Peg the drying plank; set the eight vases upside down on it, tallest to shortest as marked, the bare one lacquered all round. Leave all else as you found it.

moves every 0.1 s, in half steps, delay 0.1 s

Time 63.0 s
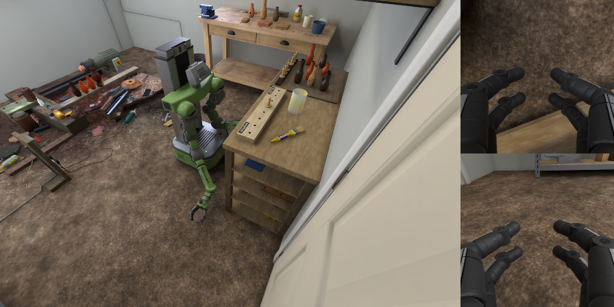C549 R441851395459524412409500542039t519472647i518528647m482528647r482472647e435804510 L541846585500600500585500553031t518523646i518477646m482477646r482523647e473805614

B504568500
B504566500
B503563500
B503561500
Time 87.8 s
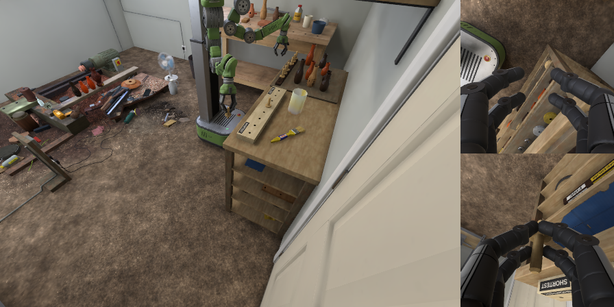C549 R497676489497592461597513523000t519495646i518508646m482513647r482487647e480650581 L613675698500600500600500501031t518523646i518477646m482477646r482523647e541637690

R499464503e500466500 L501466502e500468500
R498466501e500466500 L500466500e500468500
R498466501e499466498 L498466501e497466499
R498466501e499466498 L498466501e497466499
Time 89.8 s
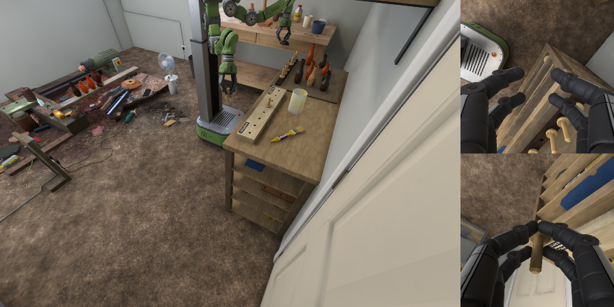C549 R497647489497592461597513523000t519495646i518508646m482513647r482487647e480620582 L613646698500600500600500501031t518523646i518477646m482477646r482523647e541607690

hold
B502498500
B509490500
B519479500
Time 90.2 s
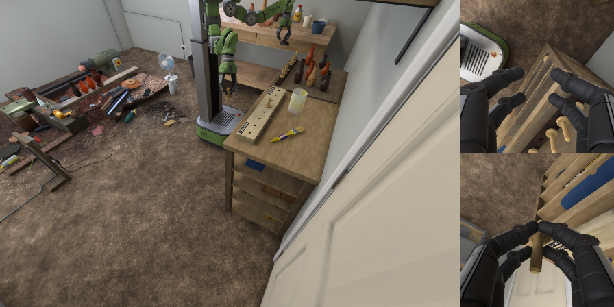C549 R497646489497592461597513523000t519495646i518508646m482513647r482487647e480620581 L613646697500600500600500501031t518523646i518477646m482477646r482523647e541607690

R501504493502500499500 L502498492502500499500 B528469500
L503498485 B535462500
B538458500
B538458500
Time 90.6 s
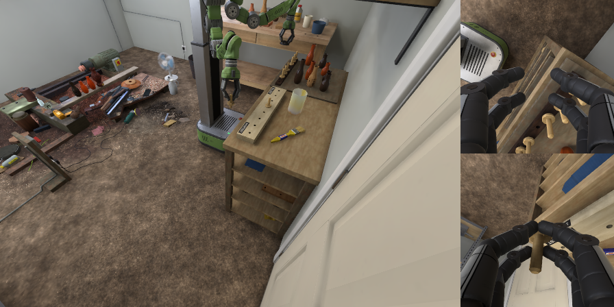C549 R502647470498592461597512523000t519495646i518508646m482513647r482487647e484620565 L618645678500600500600500501031t518523646i518477646m482477646r482523647e544608674

B533463500
B526471500
B516482500
B507493500
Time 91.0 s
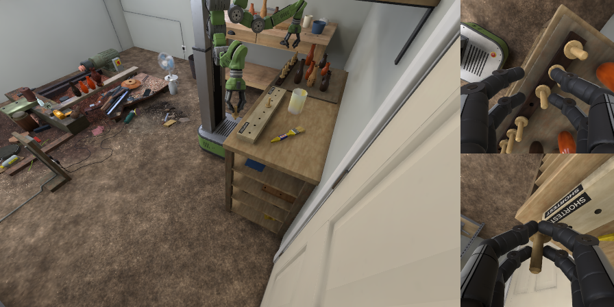C549 R506648449498592462597512523000t519495646i518508646m482513647r482487647e489620544 L622645657500600501600500501031t518523646i518477646m482477646r482523647e549608652

hold
hold
Rt500503499
hold
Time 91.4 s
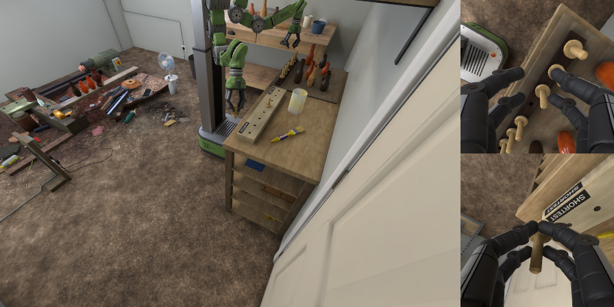C549 R506646450498592461597512523000t519495646i518508646m482513647r482487647e489620542 L622646658500600500600500501031t518523646i518477646m482477646r482523647e550608650

Ri500497498
hold
hold
hold
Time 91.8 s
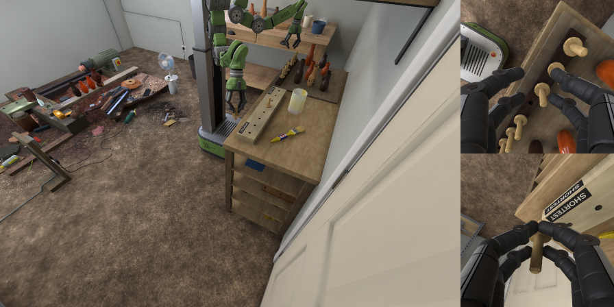C549 R507647448498592462597512523000t519495646i518508646m482513647r482487647e490620541 L623646657500600500600500501031t518523646i518477646m482477646r482523647e550608650

hold
hold
hold
hold
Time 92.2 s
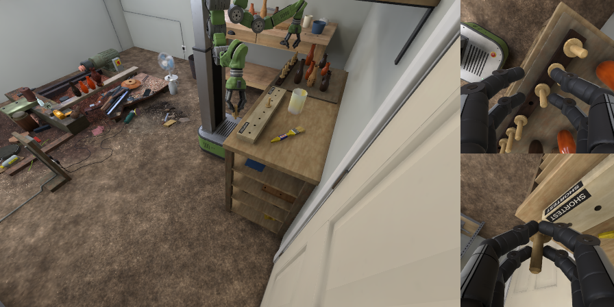C549 R506647449498592461597512523000t519496646i518509646m482513647r482487647e490620541 L622646657500600500600500501031t518523646i518477646m482477646r482523647e550608650

hold
hold
hold
R510502497500498500500 L499502494
R522506490500496500500 L503506485
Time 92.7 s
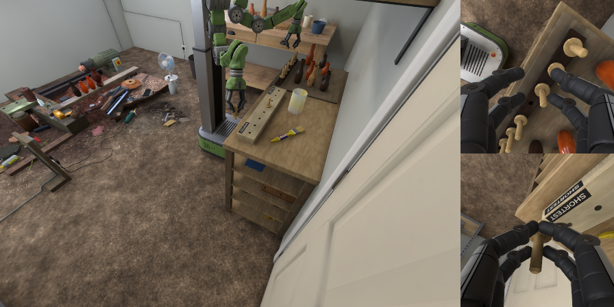C549 R507647449498592461597512523000t519496646i518509646m482513647r482487647e490620541 L623646657500600500600500501031t518523646i518477646m482477646r482523647e550608650

R535512480499494498500 L506510474
R545516475497494499500 L505514465
R553522472497492499500 L506518458500498500500
R556526473497490499500 L508518452e504506491
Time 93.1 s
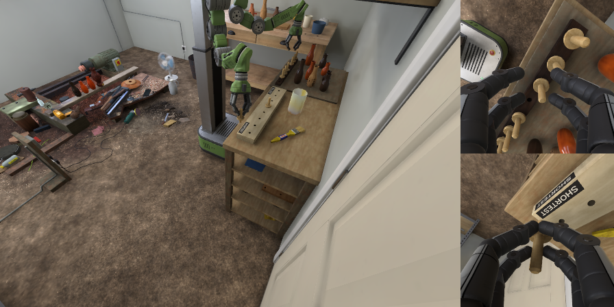C549 R514650445499592461596512527000t519496646i518509646m482513647r482487647e492620537 L624648652500600500600500501031t518523646i518477646m482477646r482523647e551610649

R546530479497490499500 L508516457e502496492
R529530486497492499500 L505514465497498499500e502496495
R513526495e503506498 L503512473e504504495
R502518499499498498500 L502508483
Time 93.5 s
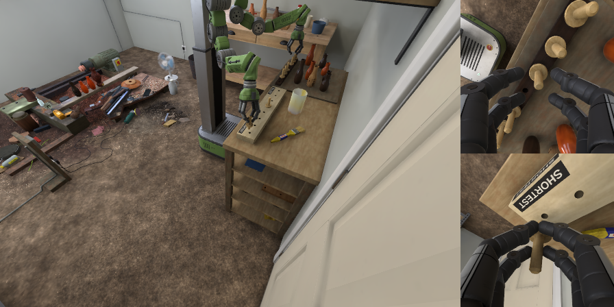C549 R524656440501592460594513533000t519496646i518509646m482513647r482487647e495621533 L626652642500600500600500502031t518523646i518477646m482477646r482523647e552610647

R499510503 L501502493
hold
R498500501
hold
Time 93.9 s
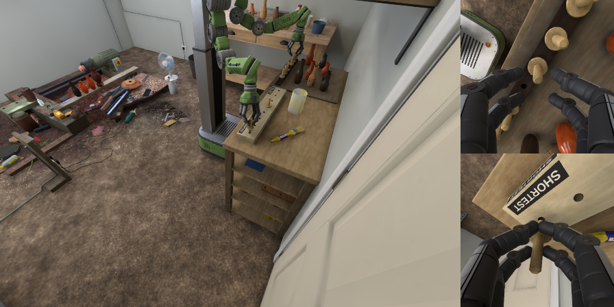C549 R525659439502592460593512534000t519496646i518509646m482513647r482487647e495622534 L626653640500600500600500502031t518523646i518477646m482477646r482523647e552611646

hold
hold
hold
R497498504 L497498502
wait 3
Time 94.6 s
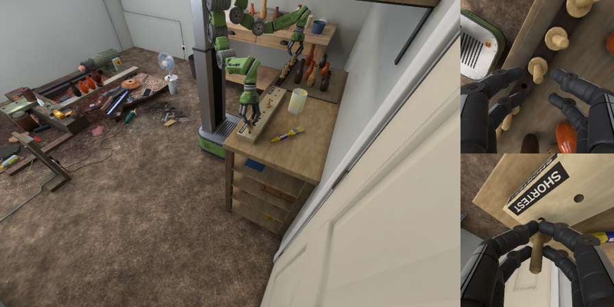C549 R525659440502592460593512534000t519496646i518509646m482513647r482487647e495622534 L626653640500600500600500502031t518523646i518477646m482477646r482523647e552611646

R500500500499500498500
R500504500496500497500
R500506500
R500506500
R500504500
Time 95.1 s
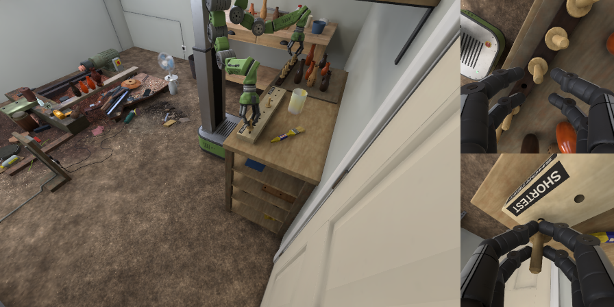C549 R525660439503591458594512533000t519496646i518509646m482513647r482487647e495622535 L626653640500600500600500502031t518523646i518477646m482477646r482523647e552611646

hold
R498502501
R498504501
R498504501
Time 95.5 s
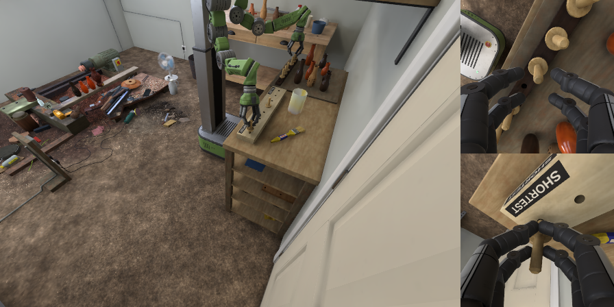C549 R525661439503591458594512533000t519496646i518509646m482513647r482487647e495623535 L626653640500600500600500502031t518523646i518477646m482477646r482523647e552611646

R498502501
R499504503
R499508503
R499510503
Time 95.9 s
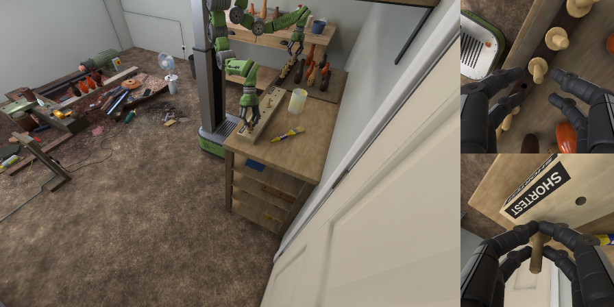C549 R525663439503591458594512533000t519496646i518509646m482513647r482487647e495623535 L626653640500600500600500502031t518523646i518477646m482477646r482523647e552611646

R498508501
R498508501
R498508501
R498510501
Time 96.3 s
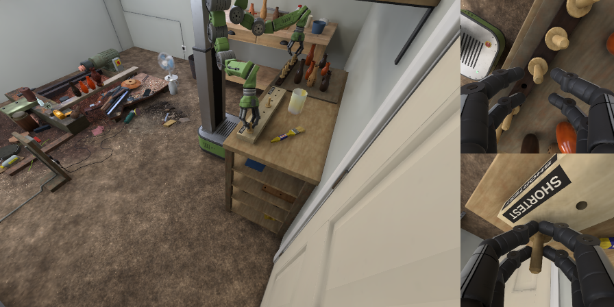C549 R525665439503591458594512533000t519496646i518509646m482513647r482487647e495624535 L626653640500600500600500502031t518523646i518477646m482477646r482523647e552611646

R498510501
R499506503
R499502503
hold
